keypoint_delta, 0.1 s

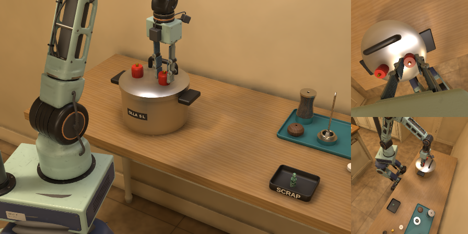R -39 725 1386, -1 100 0, 77 1 -63, 37. Camera 919, 0 54 84, 100 1 0

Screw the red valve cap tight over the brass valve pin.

R499500500532500479472500521
